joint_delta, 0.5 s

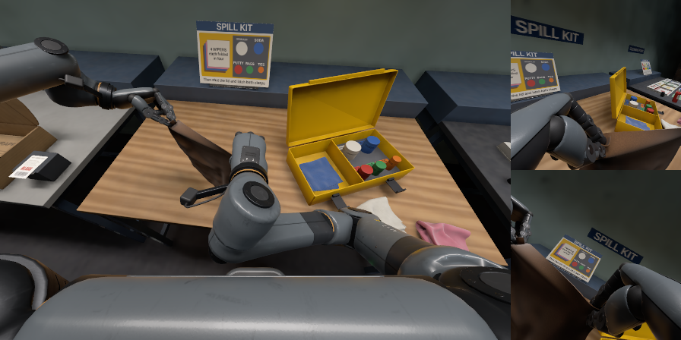R joints 33 15 -71 137 -34 -115 73, 395 35 329, 50 11 -86, 86 -14 49, 0, tips 15 38 124, 24 49 124, 6 48 124, -14 43 56. L joints 78 96 -81 99 164 -55 -24, 524 248 336, -33 -65 -68, -84 53 -10, 0, tips 15 -37 124, 24 -48 124, 6 -48 125, -14 -42 56. Torso joints 715. Base. Head 0 55. Camera 122 1 659, 57 0 -82, 0 -100 0

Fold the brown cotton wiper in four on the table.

R463460498491442497436500t503520493i499491496m500491495r500500500 L463491532488500479499500t504480493i499509497m500508495r500501500 B500500500
